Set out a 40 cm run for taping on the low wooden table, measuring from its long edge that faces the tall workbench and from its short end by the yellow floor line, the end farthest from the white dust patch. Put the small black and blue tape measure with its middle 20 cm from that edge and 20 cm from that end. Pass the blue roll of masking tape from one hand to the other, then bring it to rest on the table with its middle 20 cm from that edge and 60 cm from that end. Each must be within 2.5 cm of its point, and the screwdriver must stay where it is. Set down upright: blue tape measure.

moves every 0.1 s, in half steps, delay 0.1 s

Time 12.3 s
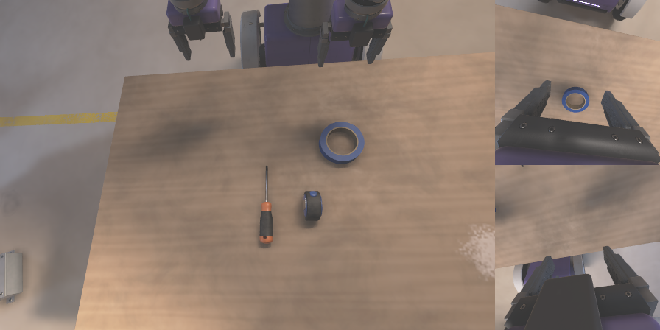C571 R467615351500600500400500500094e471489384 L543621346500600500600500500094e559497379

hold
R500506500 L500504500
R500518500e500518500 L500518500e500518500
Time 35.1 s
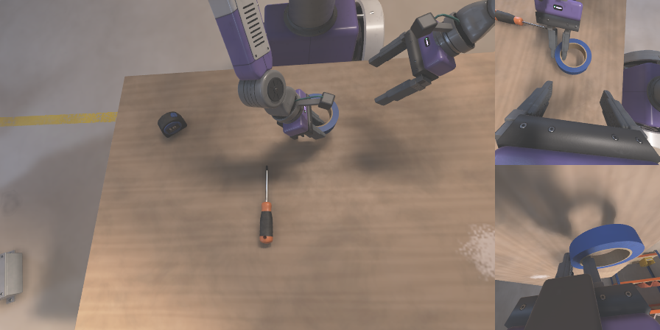C571 R530655318558582500499500600022e480551366 L563624333442582499500500600094e604517380

R497542503 L511498500
R500526500
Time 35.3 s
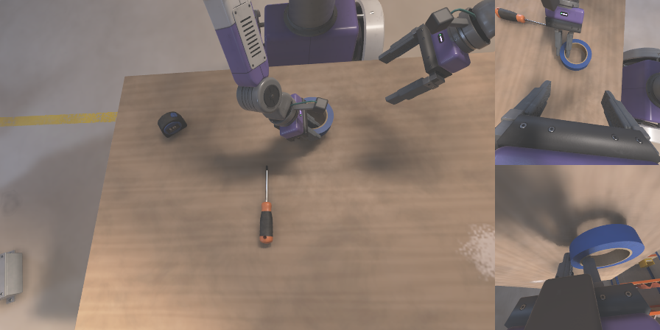C571 R530659319558582500499500600022e480555365 L564623333442582500500500600094e605517380

R499516499
R497510500501500501528
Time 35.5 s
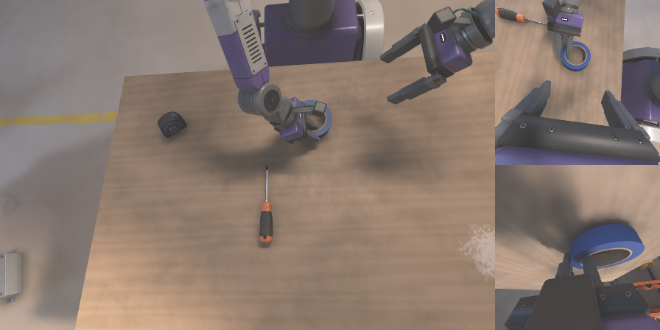C571 R530662319558582500499500600022e481557365 L564623334442582500500500600094e605517380

hold
hold
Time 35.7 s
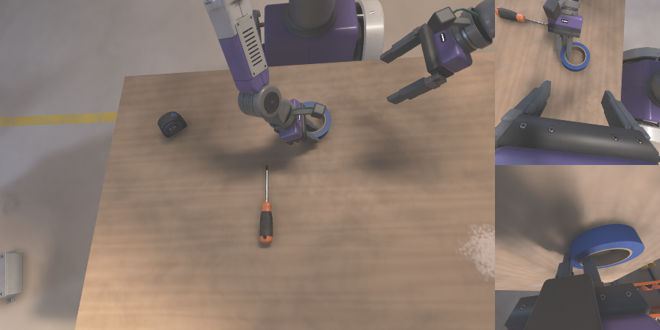C571 R530662319557582501499500600022e481557365 L564623333443582500500500600094e605517380

R500500500
hold
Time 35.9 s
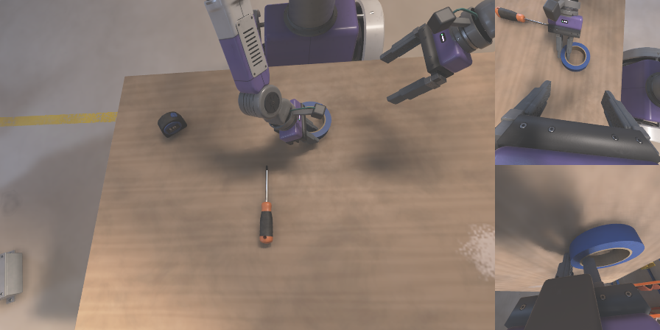C571 R530662319557582501499500600036e481557365 L564623333443582500500500600094e605517380

hold
hold
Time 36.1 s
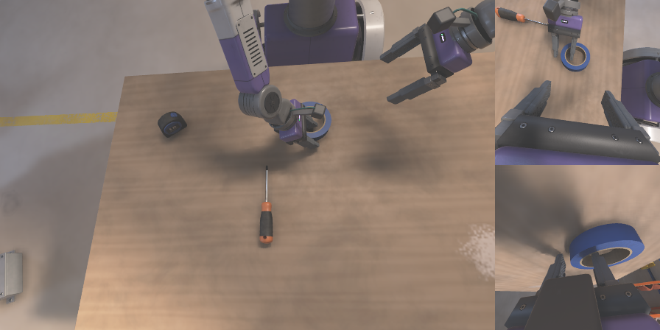C571 R530662319557582501499500600050e481557365 L564623333443582500500500600094e605517380

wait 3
R497490500
R494476500
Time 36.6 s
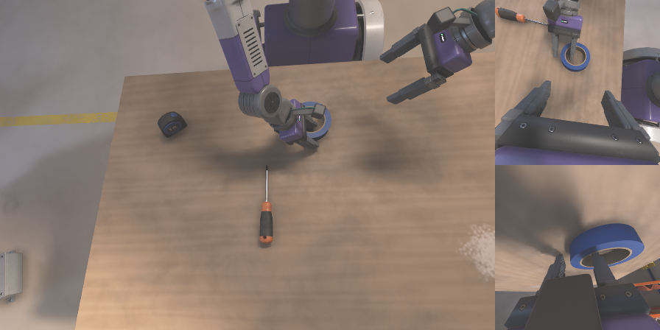C571 R529661319557582501499500600050e481557365 L564623333443582500500500600094e605517380

R489454500
R480436500
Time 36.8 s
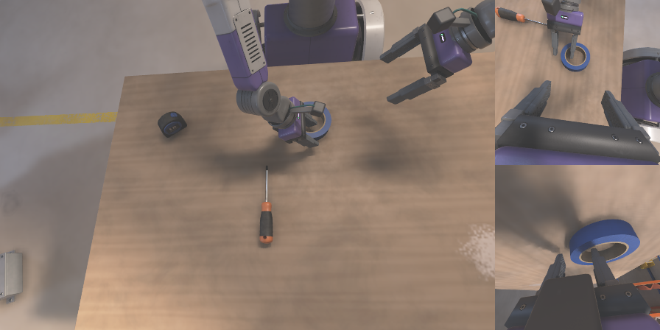C571 R528657319557582501499500600050e480552366 L564623333443582500500500600094e605517380

R462430498
R446432500500500500540
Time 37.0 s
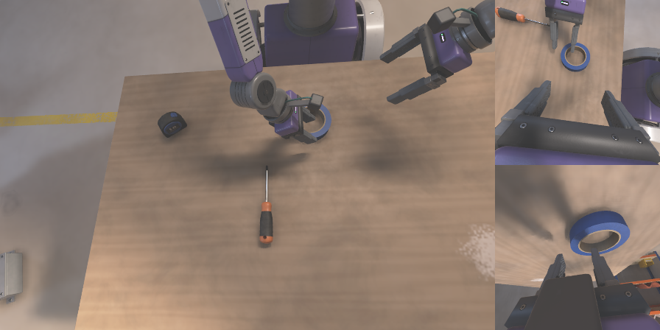C571 R524649319557582500499500600050e477545367 L564623333442582500500500600094e605517380

R436436501500500500540
R436438501500500500540
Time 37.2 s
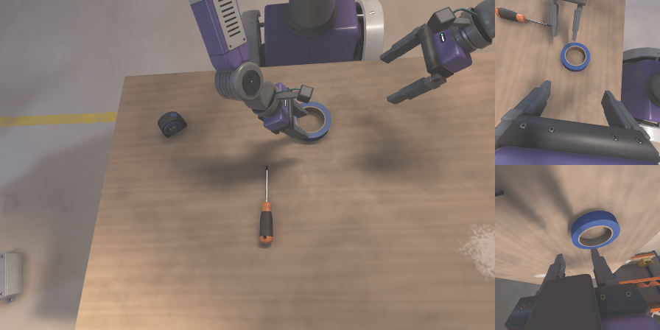C571 R516640319557582500500500600050e473539369 L564623333442582500500500600094e605517380

R441444499500500500540
R446450500501500499540
